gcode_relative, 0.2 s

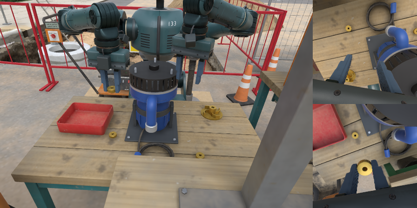R 561 -131 968, 0 0 -100, 14 99 0, 27. L 542 106 1006, 0 -1 -100, -44 -90 1, 52. Base. Camera 1110 24 1260, -85 -2 -53, -4 100 3

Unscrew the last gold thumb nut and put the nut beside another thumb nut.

T1 G91 G1 X22.2 Y-15.9 Z-50.0 A0.1 B-0.2 C-22.8 S0.0
T2 G91 G1 X-21.5 Y-22.4 Z18.4 A-0.4 B-0.2 C-23.4 S52.0
